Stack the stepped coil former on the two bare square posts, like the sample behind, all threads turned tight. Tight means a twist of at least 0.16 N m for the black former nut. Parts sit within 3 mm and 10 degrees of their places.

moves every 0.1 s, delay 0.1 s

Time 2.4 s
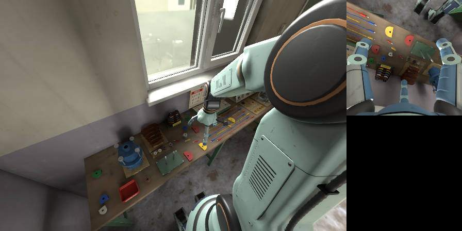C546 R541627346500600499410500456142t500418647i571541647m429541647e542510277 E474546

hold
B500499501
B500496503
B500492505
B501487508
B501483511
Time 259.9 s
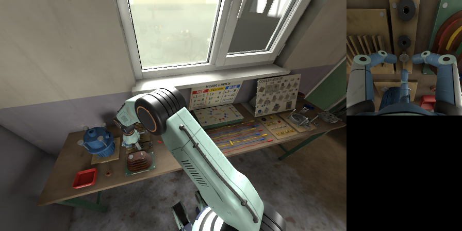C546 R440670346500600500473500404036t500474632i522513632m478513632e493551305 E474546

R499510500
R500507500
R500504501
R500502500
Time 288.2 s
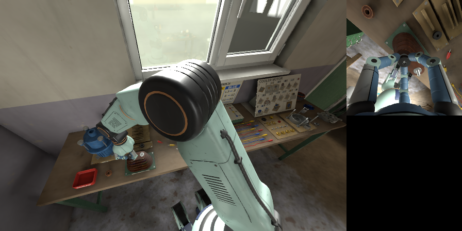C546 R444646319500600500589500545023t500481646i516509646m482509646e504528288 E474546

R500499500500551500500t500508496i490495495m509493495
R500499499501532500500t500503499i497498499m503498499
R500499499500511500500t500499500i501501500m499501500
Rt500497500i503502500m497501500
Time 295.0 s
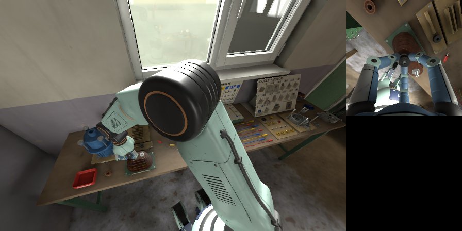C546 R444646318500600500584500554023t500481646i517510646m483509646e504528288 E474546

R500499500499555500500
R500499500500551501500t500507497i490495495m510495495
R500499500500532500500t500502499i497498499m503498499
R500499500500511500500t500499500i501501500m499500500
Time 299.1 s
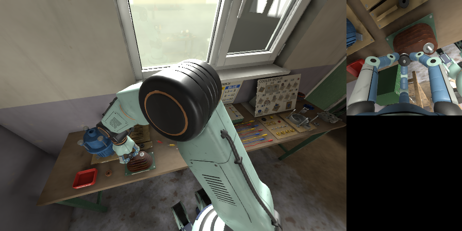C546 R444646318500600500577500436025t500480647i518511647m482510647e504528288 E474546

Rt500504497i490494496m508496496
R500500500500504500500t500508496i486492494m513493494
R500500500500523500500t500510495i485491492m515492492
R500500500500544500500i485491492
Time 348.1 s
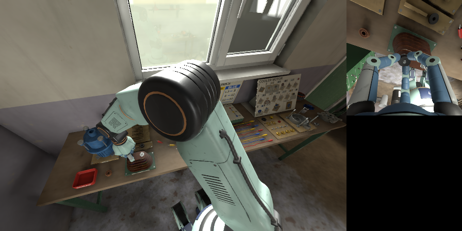C546 R443647319500600500599500510022t500482645i517506646m485513646e504528288 E474546

R500500499500503500500i476500489m512478489
hold
hold
Rt500511495i483497492m512485491
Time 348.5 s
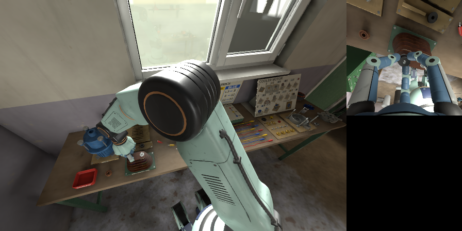C546 R444647319500600500600500507021t500482646i516507646m485513646e504528288 E474546

Rt500504499i494500498m504494498
Rt500499500i501500500m500501500
R500500499t500497500i503501500m497501500
Rt500496500i503502500m496501500
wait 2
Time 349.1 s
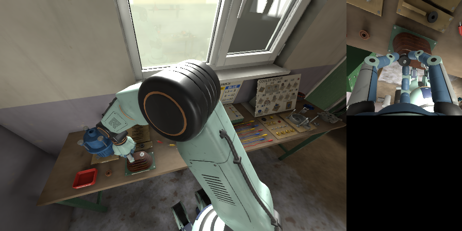C546 R444647319500600500600500507029t500478646i520507646m482514646e504528288 E474546

Ri502502500m498500500
R500500500500497500500t500499500i502503500m498499500
R500500500500482500500t500498500i501504500m498499500
R500500500500466500500t500504500i495501500m502496500
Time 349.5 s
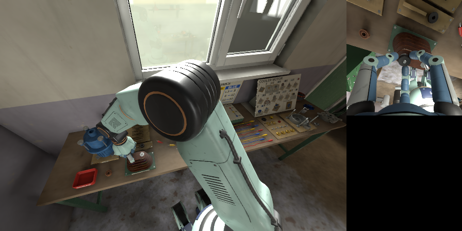C546 R444647318500600500599500512033t500476646i522510646m480514646e504528288 E474546

R500500500500459500500t500504500i496500500
R500500500500461500500
R500500500500475500500t500504500i497498500m503497500
R500500500500491500500t500499500i497498500m499500500
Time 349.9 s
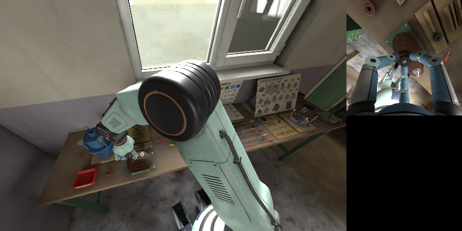C546 R444647318500600500578500563027t500479646i519511646m481511646e504528288 E474546

Ri499499500
Rt500505498i494496497m508496497
R500500500500503500500t500510496i489494494m513493494
R500500500500514500500t500508498i492495496m510495496
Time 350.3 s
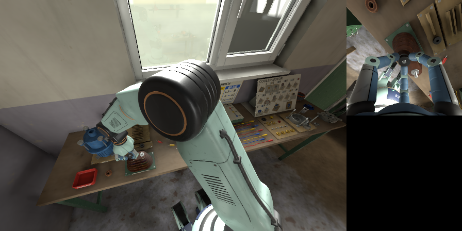C546 R444647318500600500576500565024t500480646i517510646m482510646e504528288 E474546

R500499500500524500500t500508497i490494495m510494495
R500499500500526500500t500509496i487494494m512491494
R500500500500523500500t500510495i485496493m512490493
R500500500500518500500i484497493m511489493
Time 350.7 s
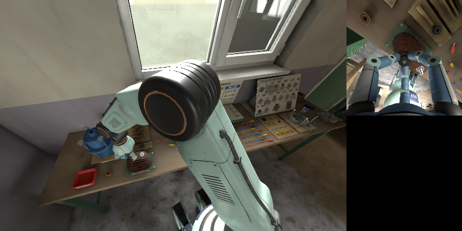C546 R444647318500600500593500538023t500481646i518507646m484512646e504528288 E474546

R500499500500514500500t500511495i482497492m512487492
R500499500500511500500t500512494i480496491m513484491
R500499500500509500500t500514493i478496489m514483489
R500499500500507500500
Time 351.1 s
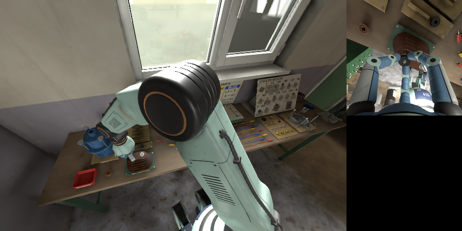C546 R444647318500600500598500519022t500482646i518506646m485513645e504528288 E474546

R500500500500506500500i478497489m514482489
R500499500500506500500i477497489m513482490
R500499500500505500500
R500500500500504500500i477499489m512481490
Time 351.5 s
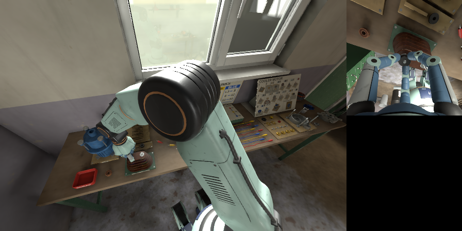C546 R444647318500600500599500510022t500482646i518506645m486513645e504528288 E474546

R500500500500503500500
Rt501514493m512479489
Rt501514493i477500490
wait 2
Rt500507497i489498496m508491496
Rt500500499i500499500m501500500
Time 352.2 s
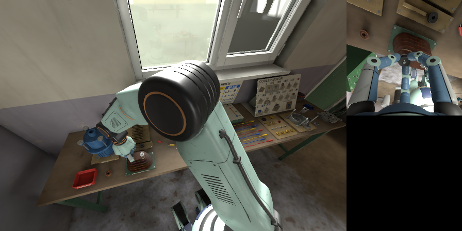C546 R443647319500600500600500508022t500482646i517507645m485513646e504528288 E474546

Rt500498500i502501500m498501500
Rt500496500i503502500m496501500
R500500500
hold
Rt500499500i501501500
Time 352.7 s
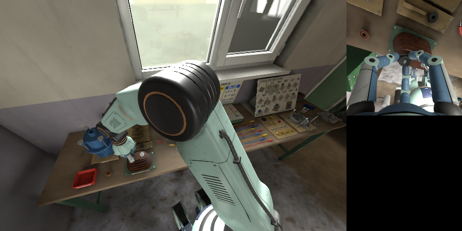C546 R443647318500600500600500507029t500478646i520508646m482514646e504528288 E474546

Rt500498500i501503500m498499500
R500500500500491500500t500498501i501503501m497499501
R500500500501474500500t500498501i501503501
R500500500501461500500t500503501i496500501m502496501
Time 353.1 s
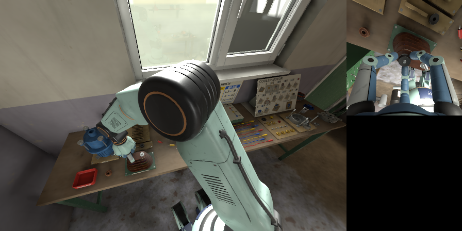C546 R443647318500600500598500518033t500475646i521511646m479514646e504528288 E474546

R500500500500457500500t500505500m504496500
R500500500500467500500t500505500i495498500m505496500
R500500500500485500500t500505500i495497500m505497500
Rt500501500i495497500m501500500
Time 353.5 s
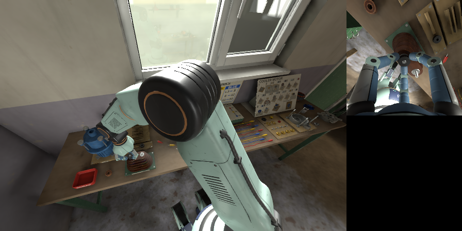C546 R443647318500600500576500565026t500479647i518511647m481510647e504528288 E474546

R500500500500500500500t500504498i495497497m507497497
Rt500510495i487492492m515492492
R500500500500507500500t500512494i485491491m517491491
R500500500500520500500t500511495
R500499500500526500500i485493492m515491492
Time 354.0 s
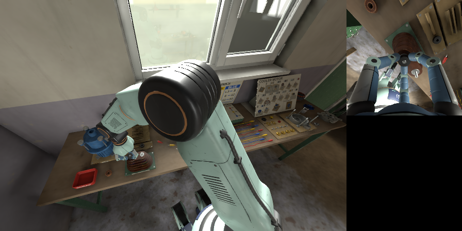C546 R444647318500600500578500563023t500481646i517509646m483510647e504528288 E474546

R500499500500525500500
R500499500500521500500i483496492m513489492
R500499500500516500500t500512495i481496491m514486491
R500499500500512501500t500513494i478496490m515484490
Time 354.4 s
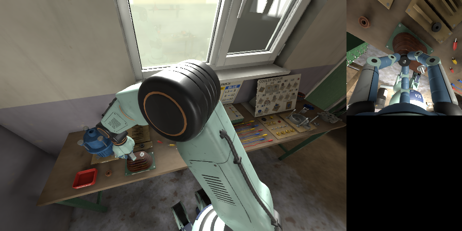C546 R444647318500600500595499531022t500482646i518506646m485512647e504528288 E474546

R500499500500510501500t500515493i476495488m517482488
R500500500500508500500i476496488m516481488
R500500500500507500500i476497488
R500499500500506500500m515480488
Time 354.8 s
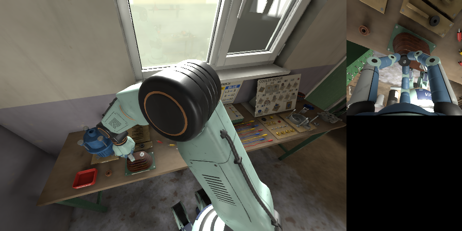C546 R443647318500600500599500516022t500482646i518506646m486513646e504528288 E474546

R500499500500505500500
R500500500500504500500i475498488m514479488
R500500500500504500500
Ri475499489m514478488
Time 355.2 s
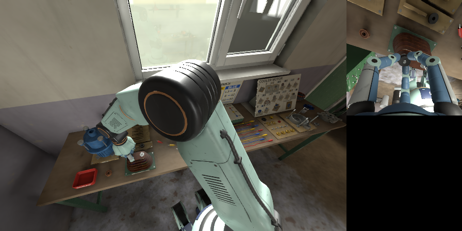C546 R443647318500600500600500509022t500482646i517506646m485513646e504528288 E474546

hold
Ri475501488m513476487
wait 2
Rt500508496i489497495m509489494
Rt500501500i501499500m501501500
Rt500498500i503500500m499501500
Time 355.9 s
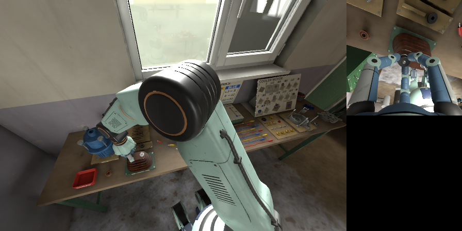C546 R444647319500600500600500508022t500482646i516508646m484512647e504528288 E474546

Rt500496500i504502500m497502500
Rt500494500i504504500m494501500
Rt500494500i504505500m495500500
Rt500497500i502504500m496499500
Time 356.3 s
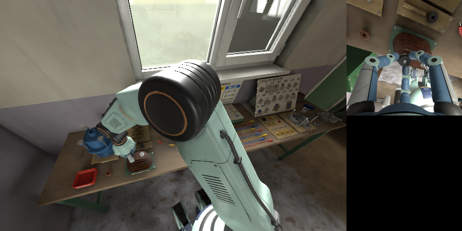C546 R443647318500600500600500507030t500477646i520509646m482515647e504528288 E474546

hold
R500500500500491500500m499499500
R500500500500473500500
R500500500500461500500t500504500i497498500m504497500
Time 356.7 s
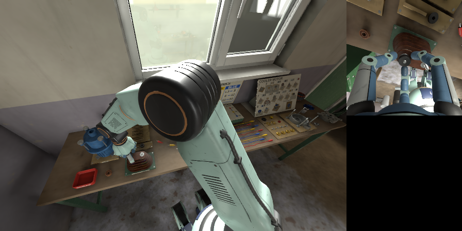C546 R443647318500600500599500512036t500474646i522513646m478514647e504528288 E474546

R500499500500458499500
R500499500500467499500t500504501i497498501m505497500
R500500500500484500500t500504500i496498500m505497499
Rt500505500i496498500m505497500
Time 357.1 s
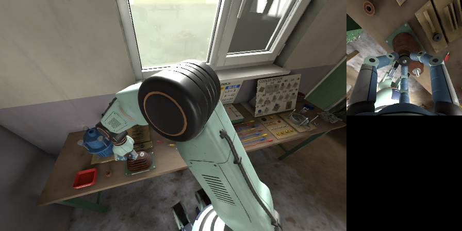C546 R443646318500600500578500563029t500478647i520511646m481511647e504528288 E474546

Rt500506500i495497500m501500500
Rt500503499i497498499m504498498
R500501501500507500500t500508495i489494494m512493493
R500501501500520500500t500511494i485492492m517490491
